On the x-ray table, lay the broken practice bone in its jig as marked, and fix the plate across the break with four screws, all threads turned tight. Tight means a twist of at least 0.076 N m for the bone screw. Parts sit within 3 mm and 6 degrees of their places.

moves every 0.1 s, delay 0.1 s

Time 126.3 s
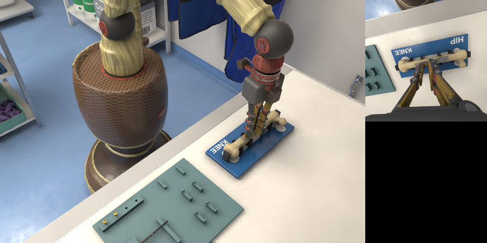C546 R550666401499600500575501566013e483557473

R501498504499440500500
R500498504499439500500
R499498505500439501500
R499498504500439501500
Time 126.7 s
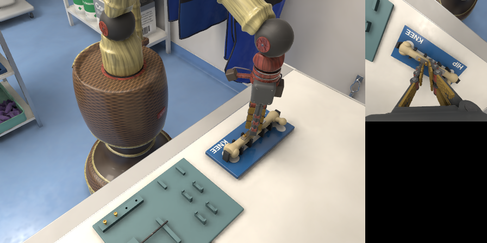C546 R551666402500600499509501600013e483557474

R498498503500439501500
R497498503500439500500
R497498503500439500500
R497498502500452500487
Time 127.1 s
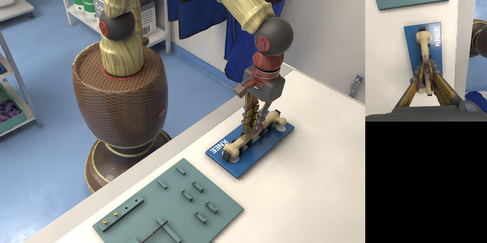C546 R550666404499600500421500562013e483556475

R498498502500476500500
hold
hold
hold
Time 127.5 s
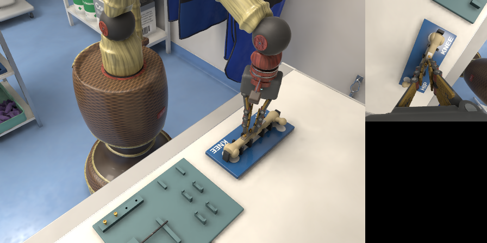C546 R550666404499600500406500533013e482556475

hold
hold
hold
hold
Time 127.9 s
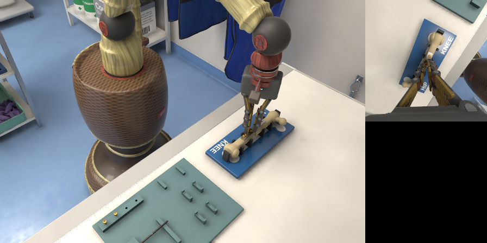C546 R550666404499600500406499533007e482556475

hold
R500498500499513500500
R501499499500537500500
R502499499500554500500
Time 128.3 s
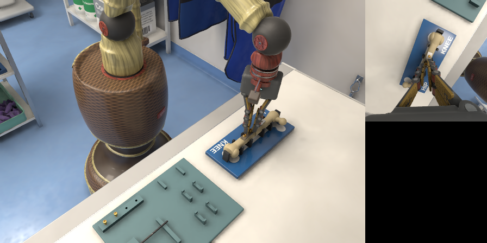C546 R550666404499600499411500546007e483556475

R502499498500560499500
R501499498499561499500
R500499498500561499500
R499499498500561499500
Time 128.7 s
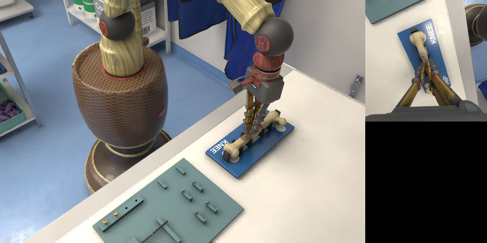C546 R551666403499600499478501598007e483557474

R498499498500561499500
R498499498500561500500
R497499498500561500500
R498499499500548499510
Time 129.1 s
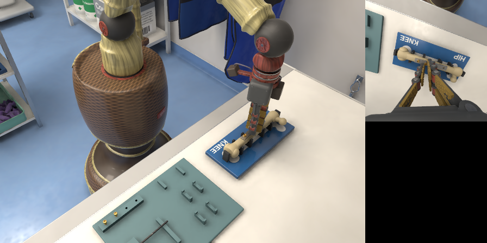C546 R551666401499600500562501578007e484557473

R499499500500524499506
hold
hold
hold
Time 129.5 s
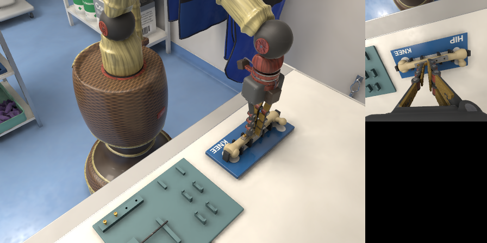C546 R550666401499600500584501554013e483558473

R499497501
R499497501500487500500
R500498502500463500500
R501499503500446501500
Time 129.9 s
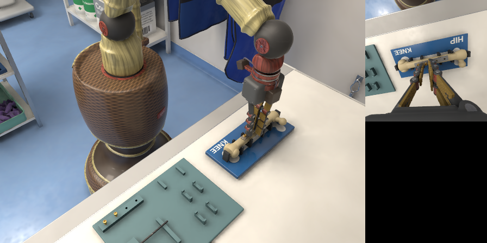C546 R550666401499600500576500565013e483557473

R501498504499440501500
R501498504499439500500
R499498505500439500500
R498498504500439501500
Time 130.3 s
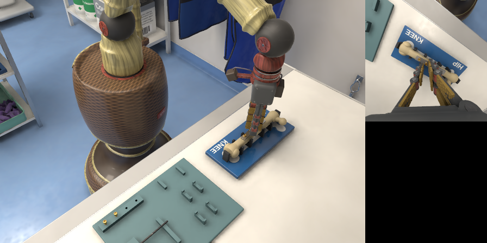C546 R551666402500600499499501600013e483557474

R498498504500439501500
R498499504500439501500
R497499503500439500500
R497499502500452500500
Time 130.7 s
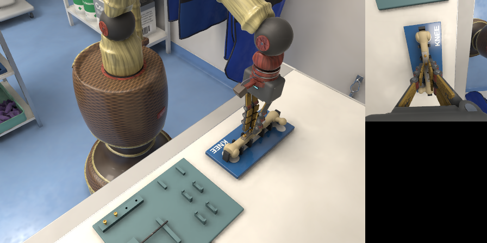C546 R551666404499600500421499562013e483557475

R498498501500476500500
R499498501
hold
R499499501500500500500
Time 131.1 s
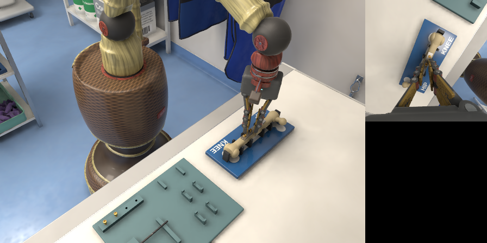C546 R550666404499600500406499533013e482556475

hold
hold
R499498501500500500487
hold
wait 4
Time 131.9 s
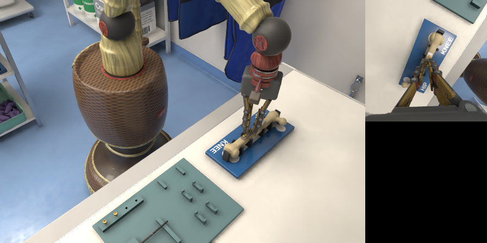C546 R550666404499600500406499533009e482556475

hold
hold
hold
hold
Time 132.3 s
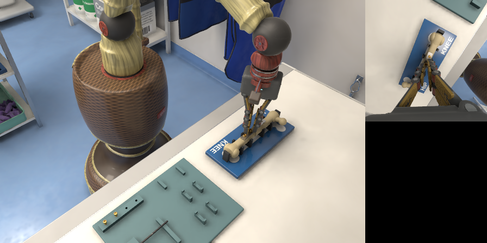C546 R550666404499600500406499533007e482556475

R500498500499513500500
R501498500500537500500
R502498499500555499500
R502498498500560499500
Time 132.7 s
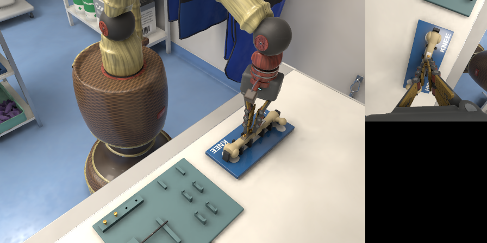C546 R550666404499600500423499563007e483557474

R501498498500561499500
R500498498500561500500
R499499498500561500500
R499499498500561500500
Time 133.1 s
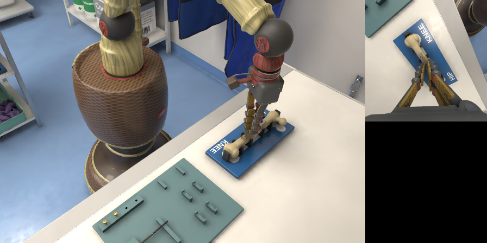C546 R551666402499600500500500600007e483557473

R498498498500561499500
R497498498499561499500
R498498499499548500510
R499498500500524500506
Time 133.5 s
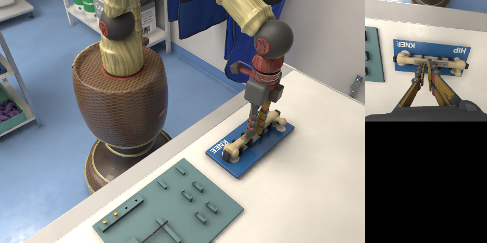C546 R550666401500600500571500571007e483557473

hold
hold
hold
hold
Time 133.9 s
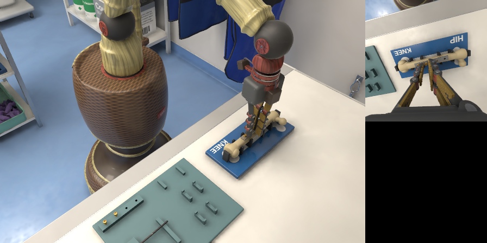C546 R550666401499600500584501554013e483558473

R500499502500487500500
R500499502500463500500
R501498503500446501500
R501498504499440501500
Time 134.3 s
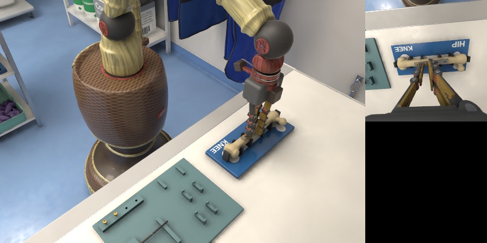C546 R551666401499600500561500580013e483558473

R500498504499439500500
R499498504500439500500
R498498504500439501500
R498499504500439501500
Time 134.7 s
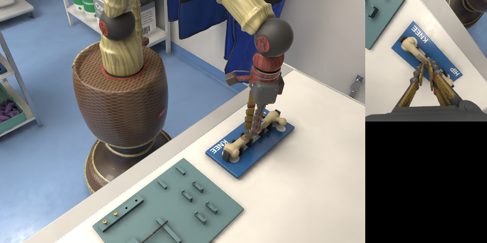C546 R551666403500600500477500597013e483557474

R497499504500439501500
R497499503500439501500
R497499503500452500487
R498498502500476500500
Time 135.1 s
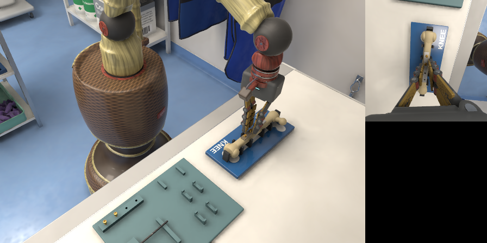C546 R550666404499600500410499544013e482557475

hold
hold
R500499500500500500500
hold
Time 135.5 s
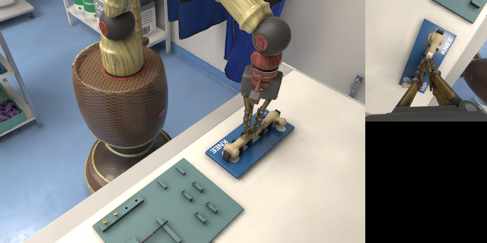C546 R550666404499600500406499533008e482557475

hold
hold
R500498501500513500500
R501499500500537499500
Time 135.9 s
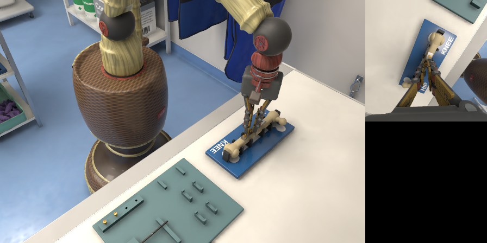C546 R550666404499600500406499535007e483557475

R501499499500554499500
R501499498500560499500
R501499498500561500500
R500499498500561500500
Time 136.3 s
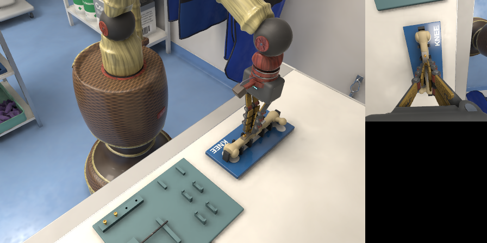C546 R551666403499600500457500590007e483557474

R500499498500561499500
R499499498500561499500
R498499498500561499500
R497499498500561500500
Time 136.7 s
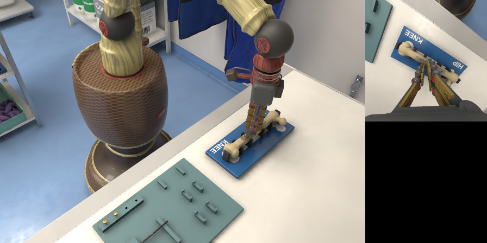C546 R551666402499600500543500590007e483558473

R498499499500548500510
R499498500499524500506
hold
hold
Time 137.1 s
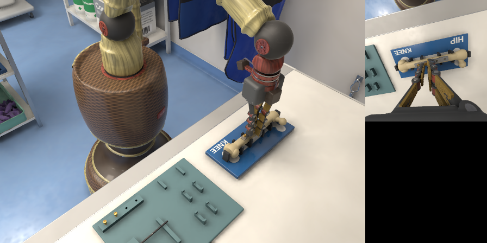C546 R550666401499600500584501555007e483558473

R499498501500500500500
hold
R500498501500487500500
R501498502500463500500
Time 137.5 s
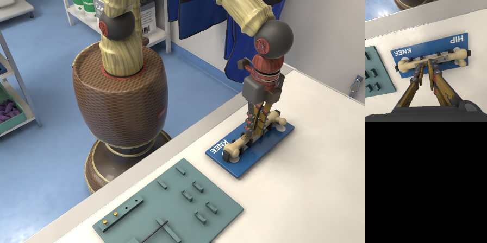C546 R550666401499600500583501556013e483558473

R501498503500445500500
R500499504500440500500
R500499505500439501500
R500498505499439501500
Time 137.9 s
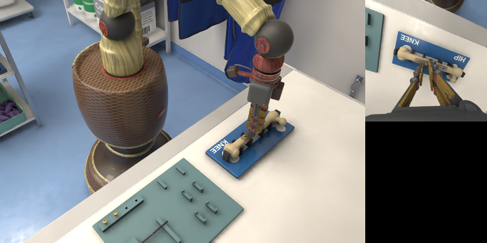C546 R551666402500600500521500598013e483558474

R499498504500439500500
R497498504500439500500
R497499503500439501500
R497498503499439501500
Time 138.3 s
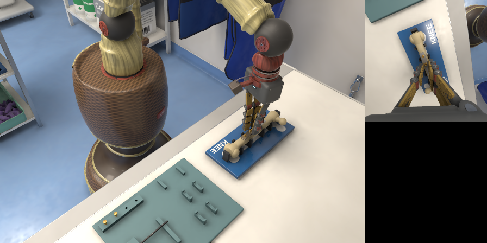C546 R550666404500600500437500577013e483557475

R497499502500452500487
R498498501500476500500
hold
R500498501
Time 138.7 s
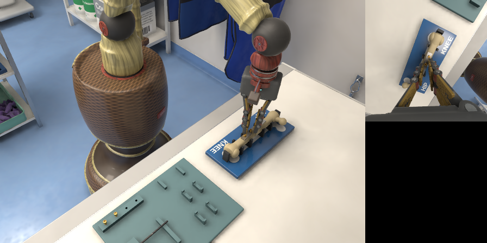C546 R550666404499600500406499533013e482557475

R499498501500500500500
R499498501
hold
hold
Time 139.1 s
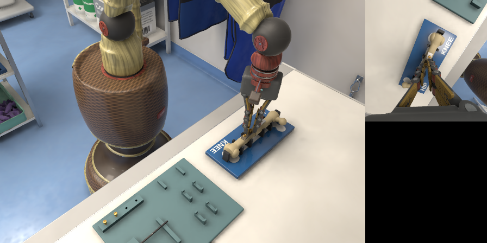C546 R550666404499600500406499533007e482557475

R500498501500513500500
R501498500500537499500
R502499499500554499500
R502499498500560499500
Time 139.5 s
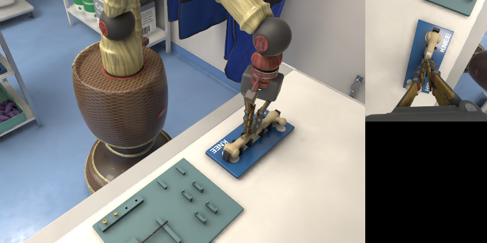C546 R550666404500600500423500563007e483557475

R501499498500561500500
R500498498500561500500
R499498498500561499500
R499499497500561499500
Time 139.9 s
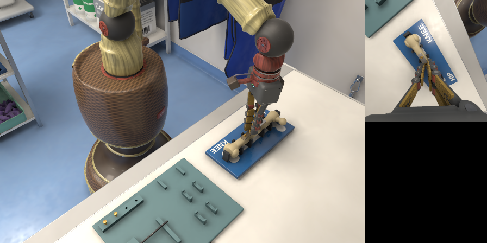C546 R551666403499600500489500599007e483558474

R498499498500561499500
R498499498500561499500
R498498499500548500510
R498498500500524500506
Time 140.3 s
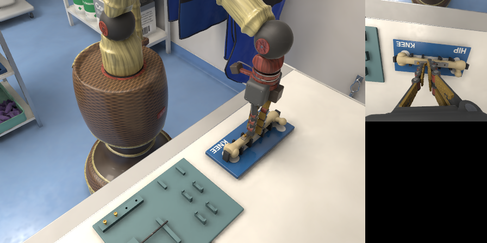C546 R550666401500600500577500564007e483558473

hold
R499498501499501500500
hold
hold
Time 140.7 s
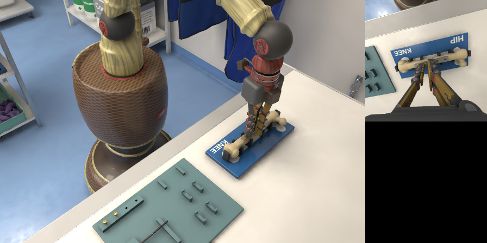C546 R550666401499600500584501554015e483558473

R500498501500486500500
R501498502500462500500
R501498504500445500500
R501498504500440501500
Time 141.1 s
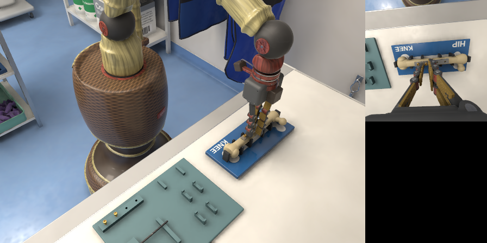C546 R551666401499600500560501580013e483558473

R500498504500439501500
R500499504500439501500
R498499504500439500500
R498498504500439500500
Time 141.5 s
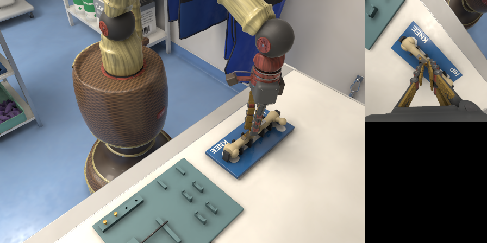C546 R551666403499600500476500597013e483557474

R497498504500439500500
R497498503500439501500
R497498502500453500500
R498498501500476500500
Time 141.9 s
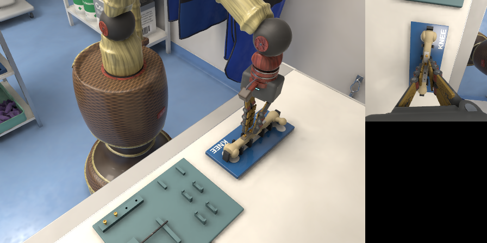C546 R550666404499600500410499544013e483557475

Re503498498
hold
hold
hold
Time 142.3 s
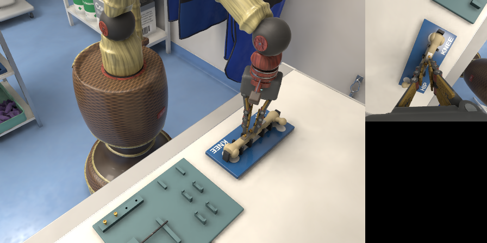C546 R550666404499600500406499533013e483556475

R500499501499500500487
hold
R500499501500500500500
hold
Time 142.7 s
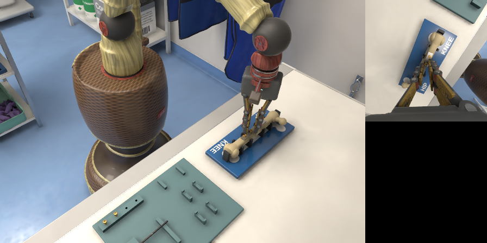C546 R550666404499600499406499533013e483556475

hold
hold
hold
hold
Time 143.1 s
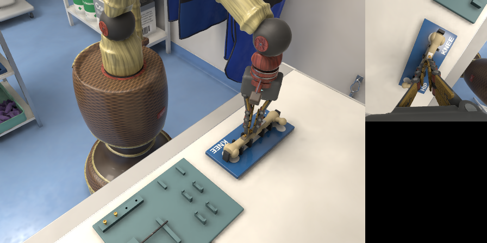C546 R550667404499600500406499533007e483556475

hold
hold
R500498501500513500500
R501498500500537499500
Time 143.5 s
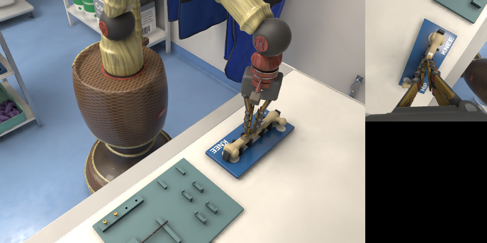C546 R550667404499600500408499539007e483557475

R502498499500555499500
R501498498500560499500
R501498498500561500500
R500498498500561500500
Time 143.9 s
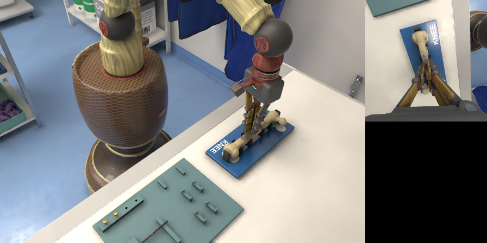C546 R551667403499600500468500595007e483557474

R499498498500561499500
R498498497500561499500
R498498498500561499500
R498498498500561500500
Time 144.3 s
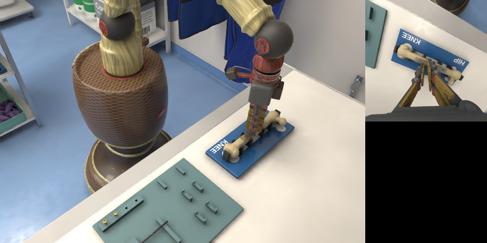C546 R551667402500600500553500585007e483558473

R498498499500548500510
R498498500500524500506
hold
hold
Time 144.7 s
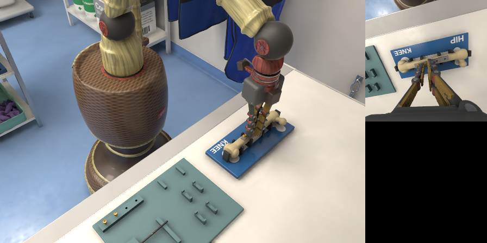C546 R550667401499600500584501554009e483558473

hold
hold
R500498501500487500500
R501498502500463500500
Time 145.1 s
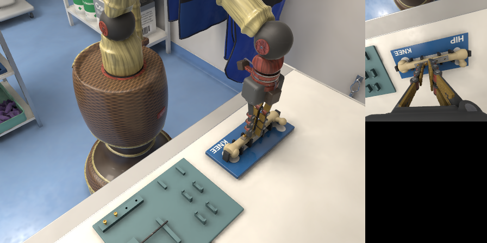C546 R550666401499600500580501560013e483558473

R502498504500446500500
R501498504499440500500
R500498504499439500500
R499498504500439501500
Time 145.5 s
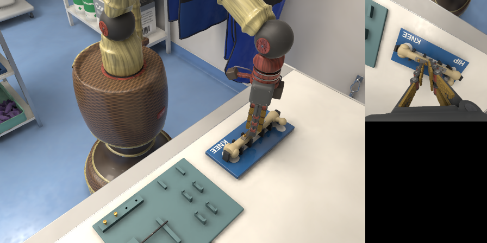C546 R551666402500600499510501600013e483557474

R499498504500439501500
R498499504500439501500
R497498504500439500500
R496498504500439500500
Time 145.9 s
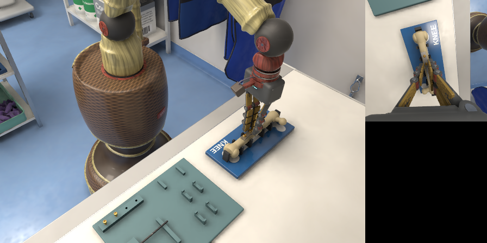C546 R551666404499600500429500570013e483557474

R497499502500452500487
R498499501500476500500
hold
hold
